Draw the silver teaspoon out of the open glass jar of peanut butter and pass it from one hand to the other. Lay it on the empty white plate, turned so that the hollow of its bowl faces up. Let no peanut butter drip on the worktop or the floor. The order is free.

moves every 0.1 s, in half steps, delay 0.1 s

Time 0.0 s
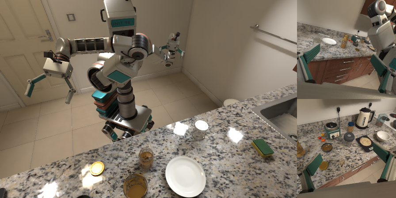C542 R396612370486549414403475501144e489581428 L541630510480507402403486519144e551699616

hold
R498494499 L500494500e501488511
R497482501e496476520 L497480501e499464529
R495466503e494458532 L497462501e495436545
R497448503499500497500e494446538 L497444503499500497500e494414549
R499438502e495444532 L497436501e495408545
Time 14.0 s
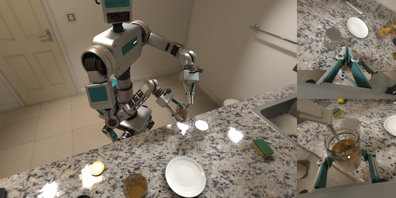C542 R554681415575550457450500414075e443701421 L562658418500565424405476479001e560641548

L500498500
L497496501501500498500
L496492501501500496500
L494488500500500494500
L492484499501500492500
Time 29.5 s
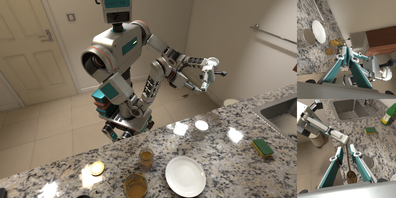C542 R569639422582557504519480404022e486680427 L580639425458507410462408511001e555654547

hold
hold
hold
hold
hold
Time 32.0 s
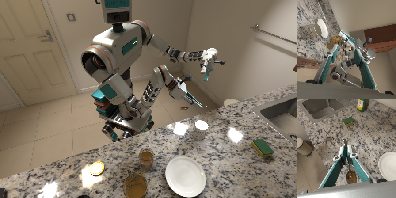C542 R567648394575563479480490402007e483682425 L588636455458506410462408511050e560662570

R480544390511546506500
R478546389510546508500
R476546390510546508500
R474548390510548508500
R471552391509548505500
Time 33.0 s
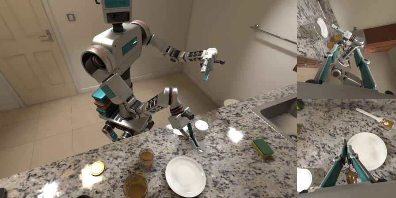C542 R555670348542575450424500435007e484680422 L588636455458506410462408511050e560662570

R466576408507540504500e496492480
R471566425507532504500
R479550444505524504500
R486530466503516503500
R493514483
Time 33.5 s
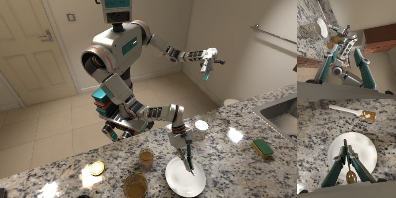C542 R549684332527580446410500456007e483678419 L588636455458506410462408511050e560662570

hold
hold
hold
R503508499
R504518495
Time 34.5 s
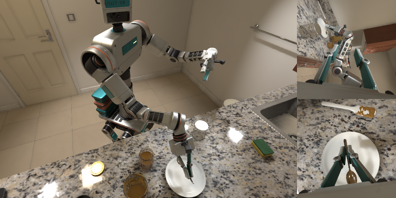C542 R550694328525580446409500458007e482679420 L588636455458506410462408511050e560662570

R504538495
R501526496
R501514498
hold
hold
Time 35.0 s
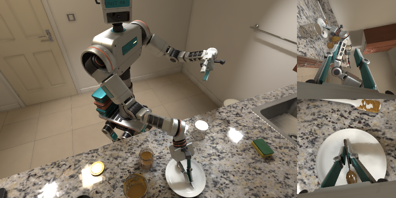C542 R551701327526580446410501457007e481681421 L588636455458506410462408511050e560662570

hold
R500502500
R500504500500500500515
hold
hold
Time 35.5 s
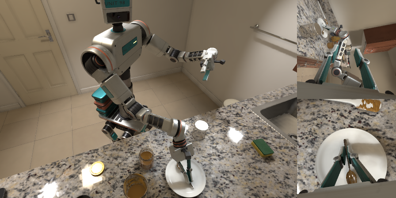C542 R551701327526580446410501457007e481681421 L588636455458506410462408511050e560662570

hold
hold
hold
R498504499
R497496501
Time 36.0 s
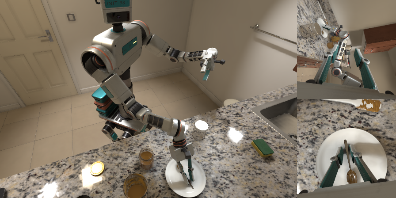C542 R551701327526580446410501457022e481681421 L588636455458506410462408511050e560662570

R497484503500500500505
R494460511
R492432518500500500519
R488408530e510488491
R483394539500500500514e510486489
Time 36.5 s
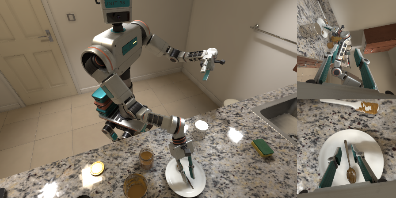C542 R550694329526580446410501457041e482680420 L588636455458506410462408511050e560662570

R479390544
R479396544500500500507
R482416534
R487440525
R494468513
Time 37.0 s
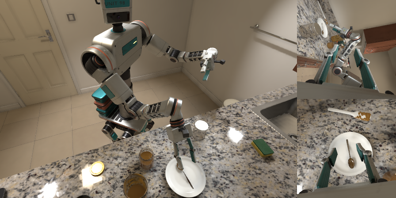C542 R546673337527579445410501457061e485677419 L588636455457506410462408512050e560662570

hold
R499496502
hold
hold
hold
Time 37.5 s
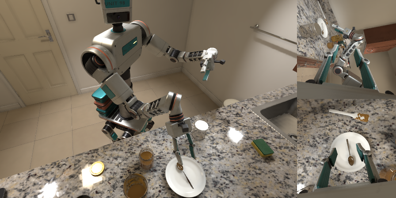C542 R545670339526579445410500457061e485676418 L588636455458506410462408511050e560662570

hold
hold
hold
hold
hold
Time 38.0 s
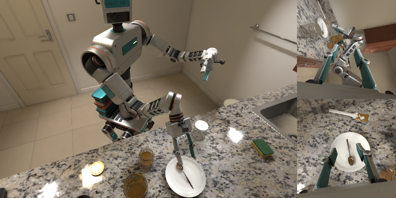C542 R545670339526580445410500457061e485676418 L588636455458506410462408511050e560662570

hold
hold
hold
hold
hold
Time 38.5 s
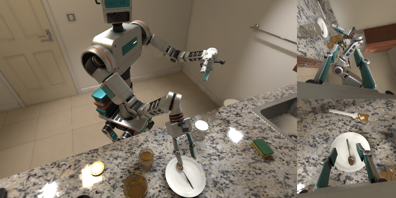C542 R545670339526580445410500457061e485676418 L588636455458506410462408511050e560662570

hold
hold
hold
hold
hold
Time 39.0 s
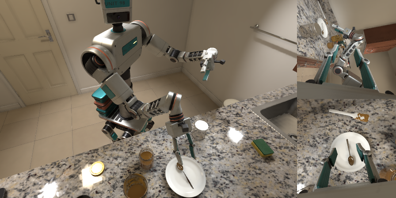C542 R545670339526580445410500457061e485676419 L588636455458506410462408511050e560662570

done
